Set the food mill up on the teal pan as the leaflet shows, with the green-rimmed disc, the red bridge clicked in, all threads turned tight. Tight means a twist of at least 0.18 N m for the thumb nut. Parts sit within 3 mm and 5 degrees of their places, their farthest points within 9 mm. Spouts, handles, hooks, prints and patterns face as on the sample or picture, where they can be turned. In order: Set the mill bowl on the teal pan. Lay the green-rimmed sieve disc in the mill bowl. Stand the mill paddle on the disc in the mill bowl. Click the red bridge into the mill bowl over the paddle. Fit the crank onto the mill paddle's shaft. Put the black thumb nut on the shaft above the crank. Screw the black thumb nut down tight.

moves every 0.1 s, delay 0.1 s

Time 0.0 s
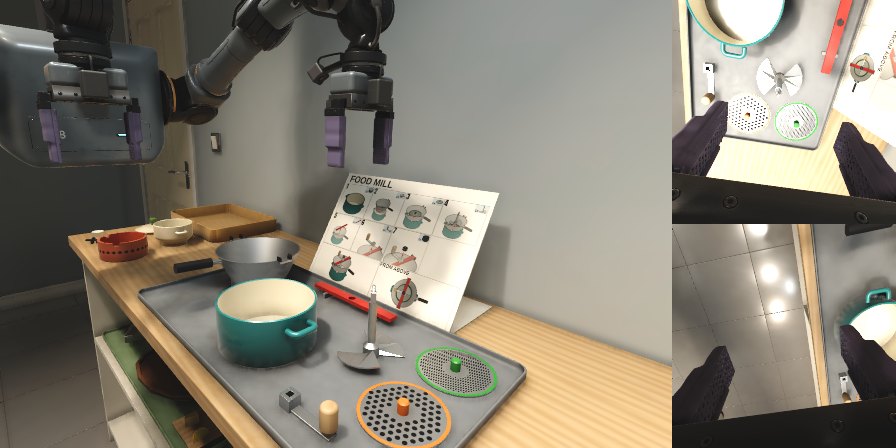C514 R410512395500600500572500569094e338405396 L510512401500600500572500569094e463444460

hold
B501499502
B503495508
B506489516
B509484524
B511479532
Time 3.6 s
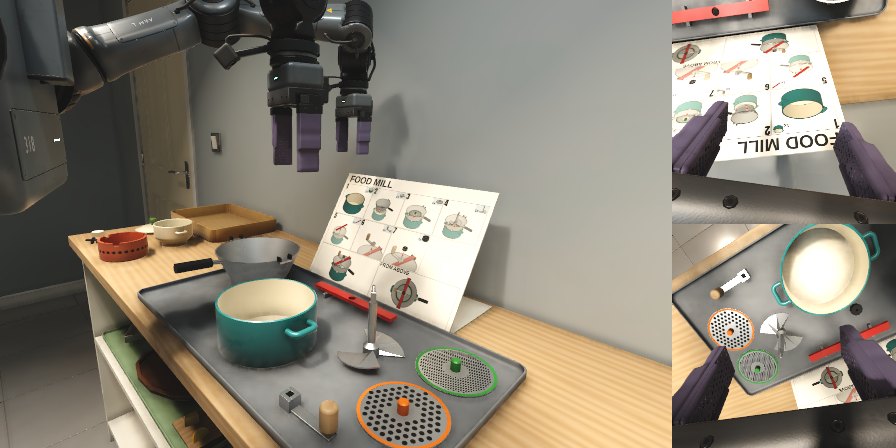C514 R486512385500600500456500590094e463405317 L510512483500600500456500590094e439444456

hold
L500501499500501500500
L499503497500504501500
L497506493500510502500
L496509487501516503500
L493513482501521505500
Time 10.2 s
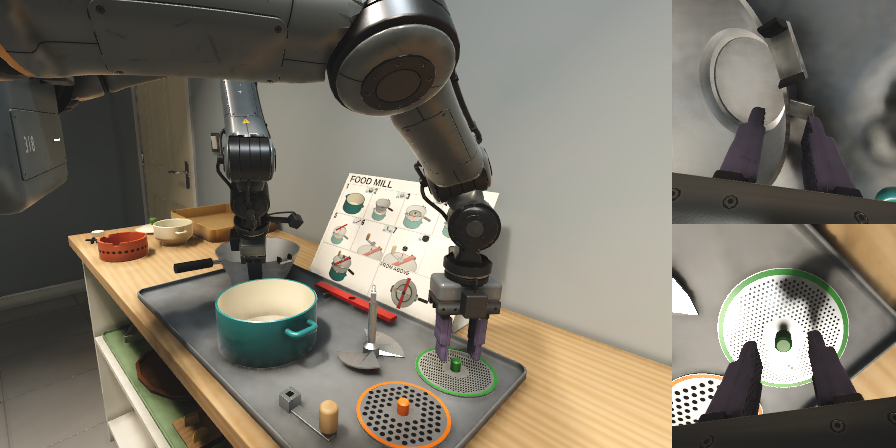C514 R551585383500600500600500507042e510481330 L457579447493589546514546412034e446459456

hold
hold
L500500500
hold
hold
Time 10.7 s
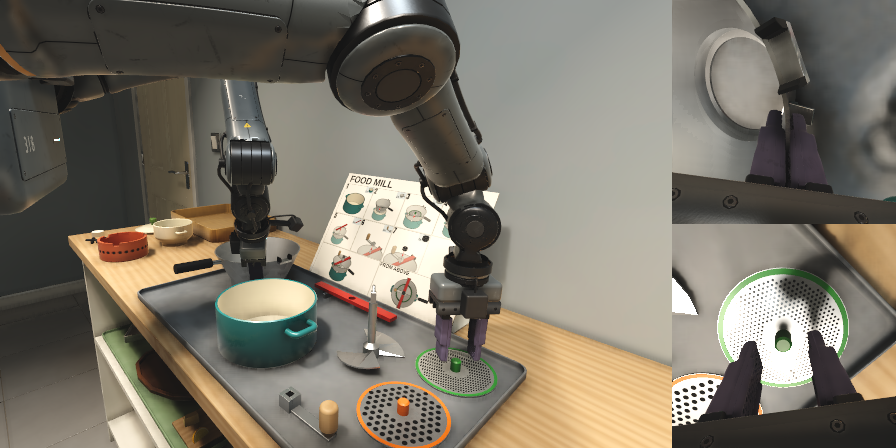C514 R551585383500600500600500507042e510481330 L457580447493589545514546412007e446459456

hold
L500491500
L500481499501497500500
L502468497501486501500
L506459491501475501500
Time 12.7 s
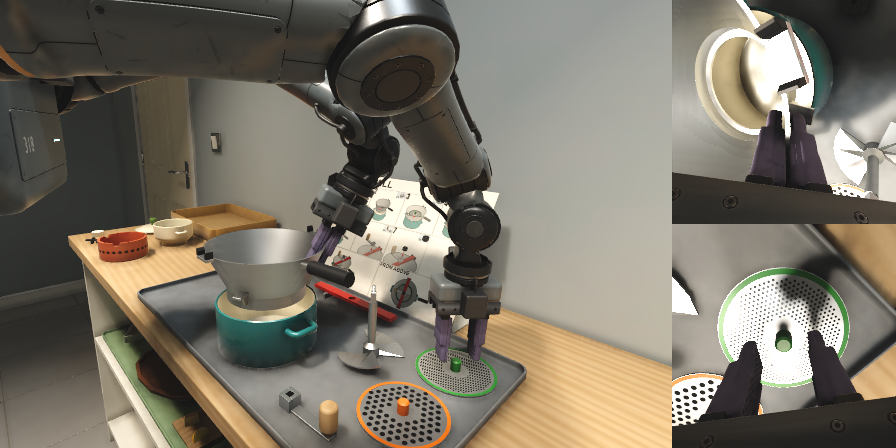C514 R551586383500600500600500507042e510481330 L492556405455589493588545513007e455461429

hold
hold
hold
L499508500
L499516500
L499516500
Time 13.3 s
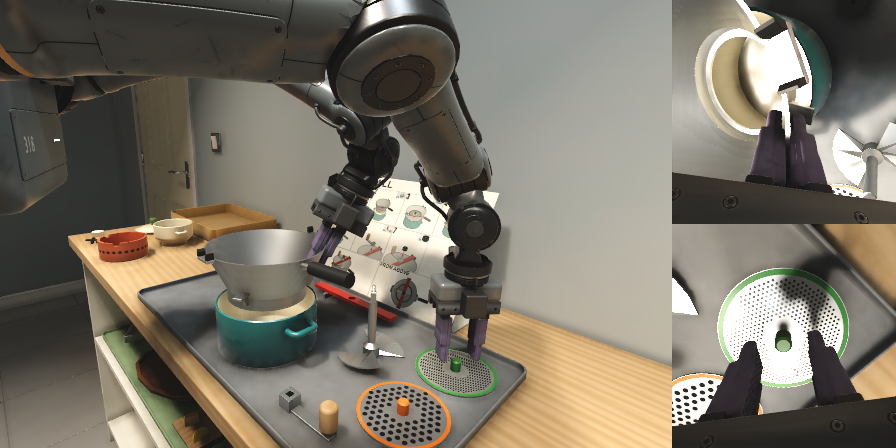C514 R551585383500600500600500507042e510481330 L491559405455589493588546513007e456463429

L500512500
L500509500
L500508500500499500519
L500508500
L499506500
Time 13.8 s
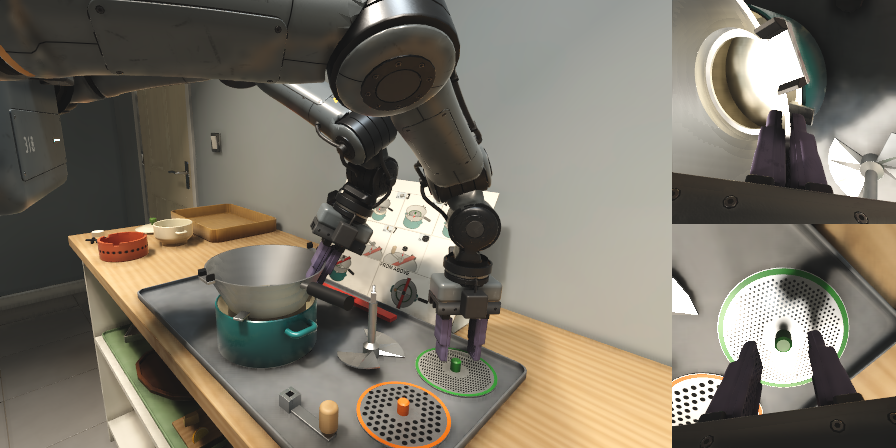C514 R551585383500600500600500507042e510481330 L491566405456589493588545514007e457467430

L499503500
hold
hold
hold
hold
hold
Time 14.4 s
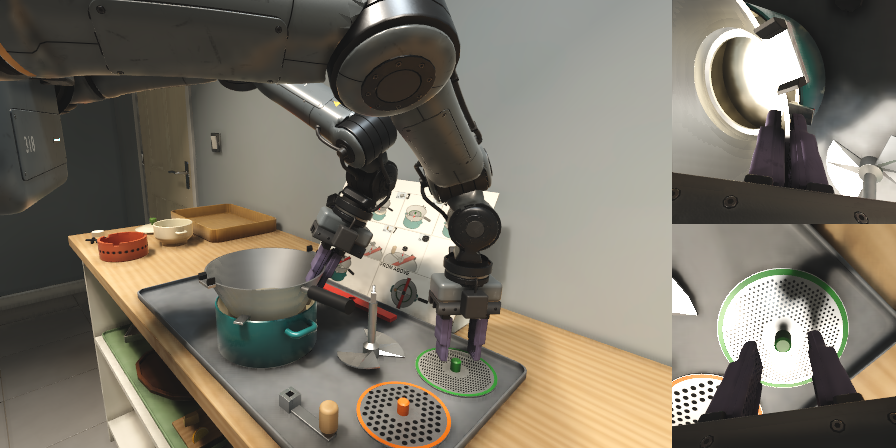C514 R551586383500600500600500507042e510481330 L491566405455589493588545514015e457468430

hold
R500505500
R499510500
R499511500 L500500500
R500508500500501500460
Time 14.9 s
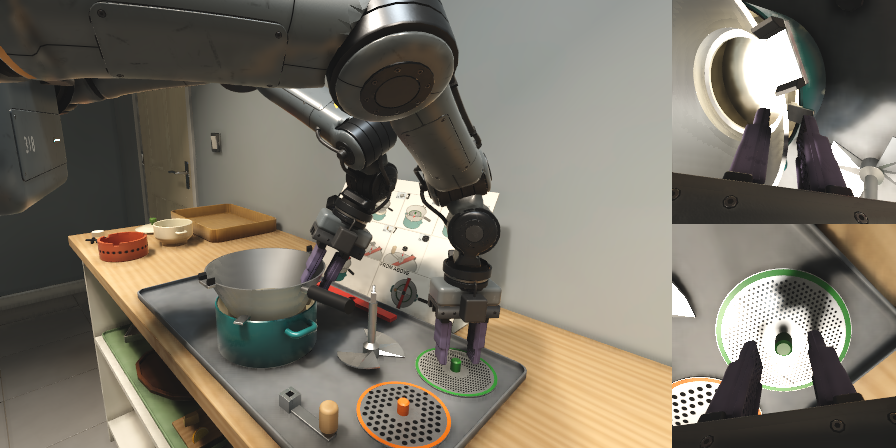C514 R550588383500600500600500507042e510483331 L491567405455589493588546514026e457468429

R500507500500500500460
R500505500500500500460
R500503500
R500501501500500500464
hold
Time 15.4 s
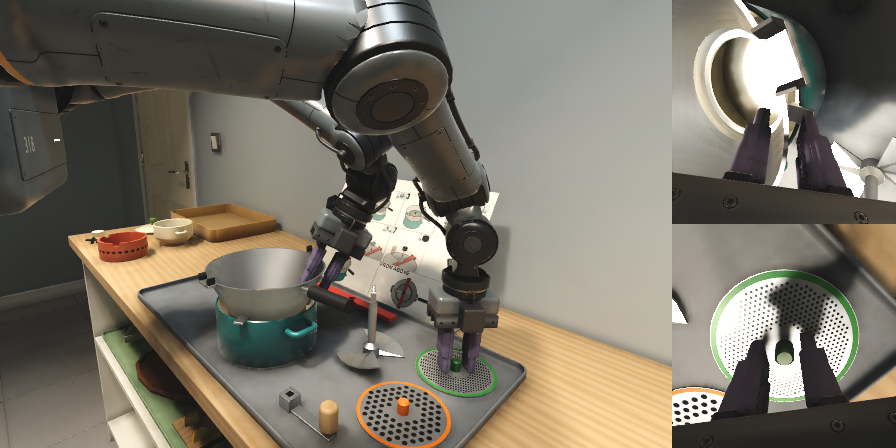C514 R550591383500600500600500506016e509485332 L491567405455589493588546514026e457468429

R500499500
hold
hold
hold
L505491501
L510482502500500500520
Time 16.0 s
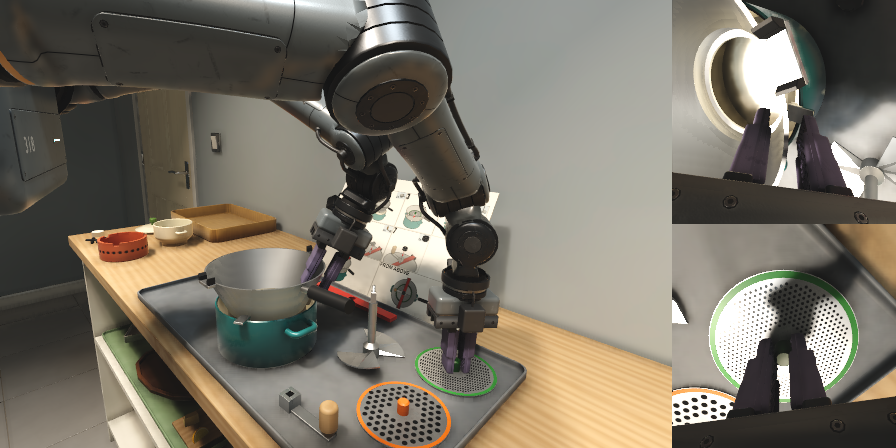C514 R550591383500600500600500506015e509485331 L492565405455589493588546514026e457467429

L514473503
L515469506500499499500
R500500500 L511472517501495496500
L504479529502491493500e488477538
L498486539502489492500
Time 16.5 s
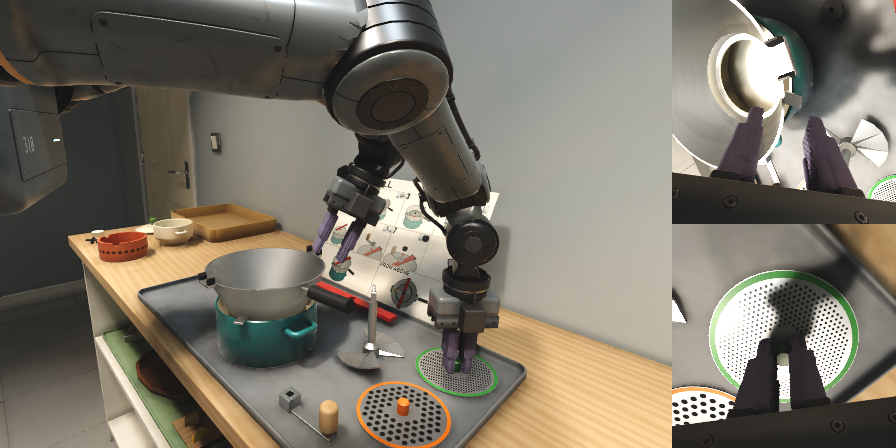C514 R551591382500600500600500506015e509485331 L498551413461592491589540521046e454458432

L494492543502487491500
L491497544503487490500
L489499545504487490500
L488501545504487490500e468493548
L488503545505487491500
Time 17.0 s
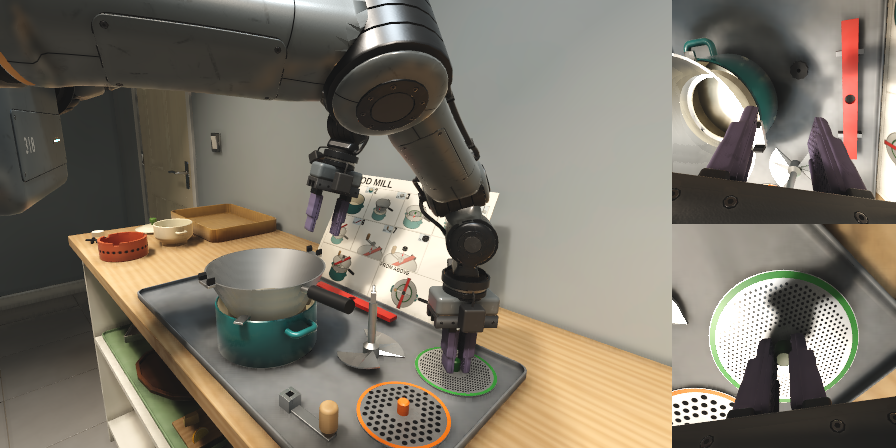C514 R550591383500600500600500506015e509485331 L493549437481598490587521545046e438453464

L488504545505486491500
L487505544506486492500
L486504544506488492500
L488504541506489493500
L490504532504492495500e479500515
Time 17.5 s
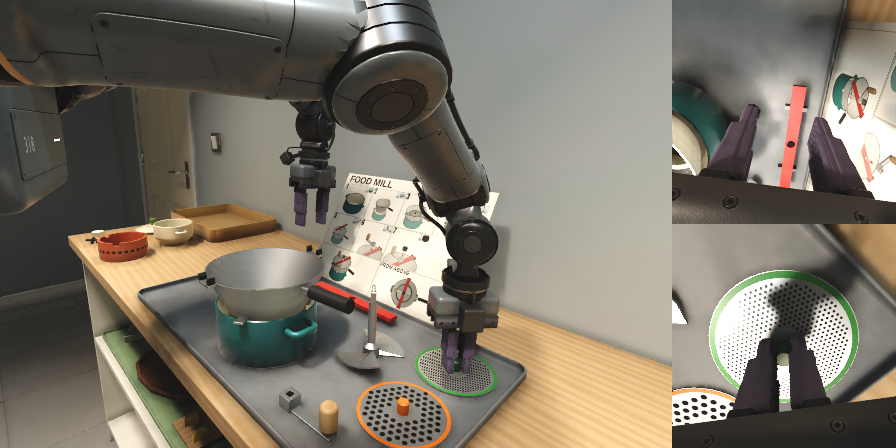C514 R550591383500600500600500506015e509485331 L485552461498600498575503567046e421454481

L493503520502496498500
L496501510
R500498500
R500490500
R500479500500502500500
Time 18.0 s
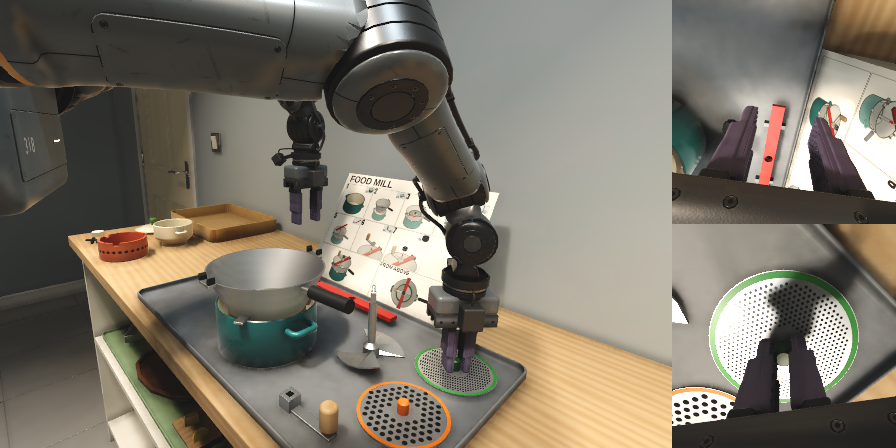C514 R550589383500600500600500506015e510484331 L483552467500600500572500569046e417453483

R498465501500506500500
R494454502500511500500
R488450503500514501500
R481451504500515501500
R473455507500515501500
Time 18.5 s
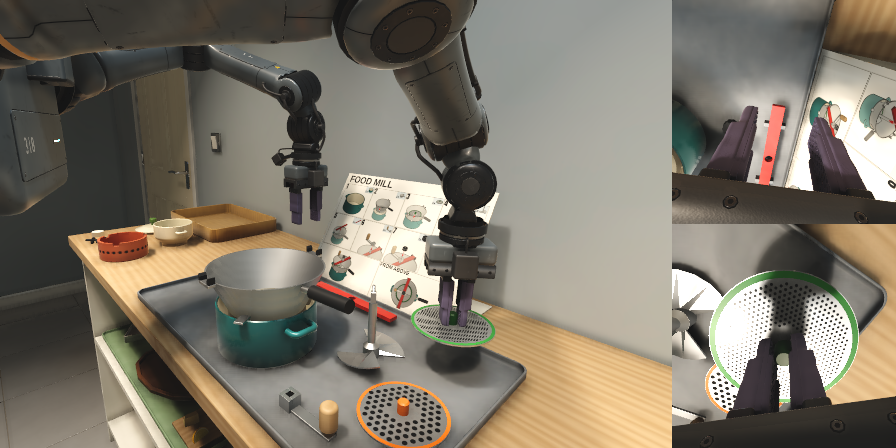C514 R545566384500600500599500486015e511470323 L484552467500600500572500569046e417453483

R467460509500515500500
R461467510500516500500e496475494
R456473511500516501500e493471499
R452481512500515501500e493477503
R450487513500515501500e493482506
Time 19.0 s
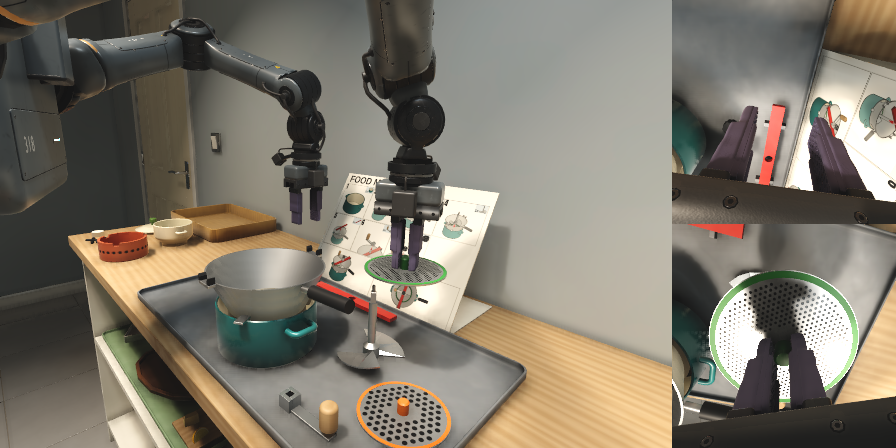C514 R523549389500600500590500457015e508456320 L484552467500600500572500569046e417453483

R448491514500516501500e494488509
R448494514500516501500e496496512
R448497513500516500500e494494515
R448500513500516500500e491490520
R449503513500516501500
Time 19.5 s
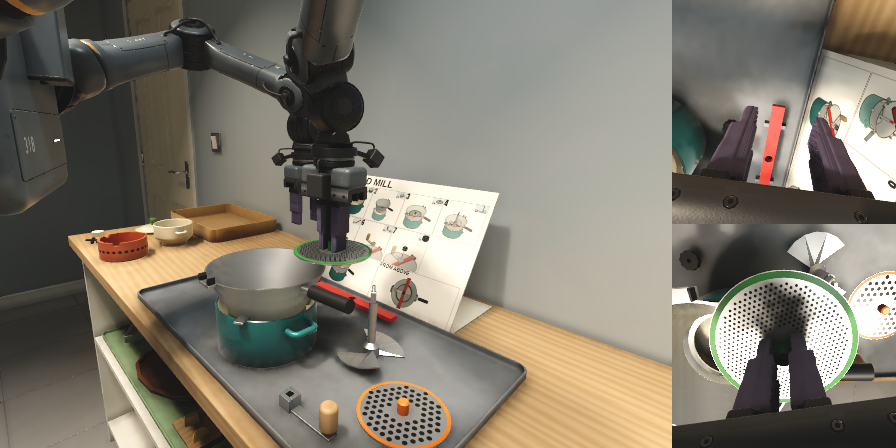C514 R494546397501600500574500432015e504451327 L483552467500600500572500569046e417453483

R450507513500515501500
R454516512500514501500
R461522510500512500500
R476523506500508500500
R490520503
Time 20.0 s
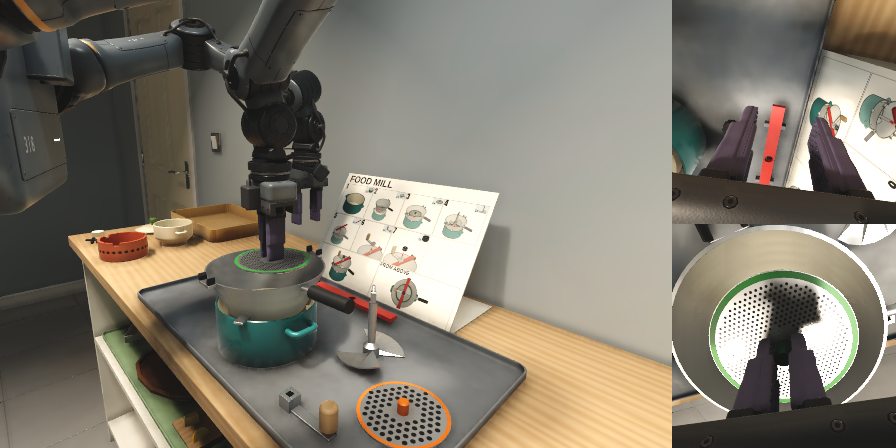C514 R473554402500600500557500418015e502456339 L483552467500600500572500569046e417453483

R499512501
R500504500
hold
hold
R500508500
R500517500
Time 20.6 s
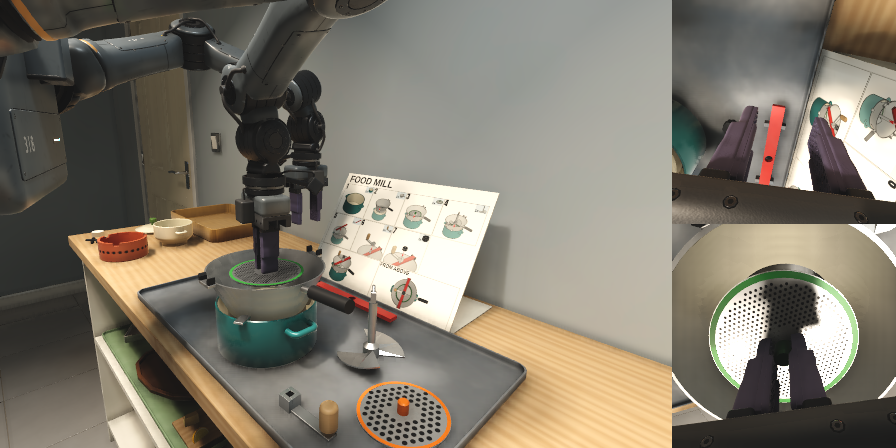C514 R472558402500600500556500417015e502461342 L483552467500600500572500569046e417453483

R500524499
R501527499
R501526499e499513507
R500521500
R500514501
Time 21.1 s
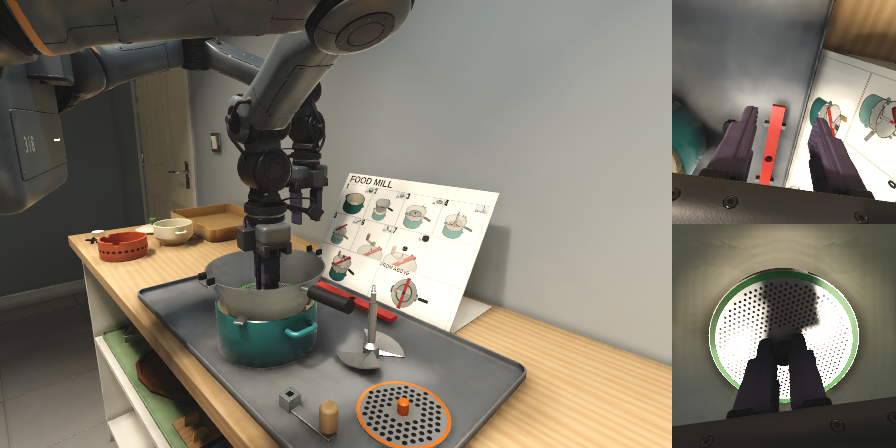C514 R472572402500600500556500417015e503468345 L483552467500600500572500569046e417453483

R500510500500500500517
R500508500
R500506500
R500503500
hold
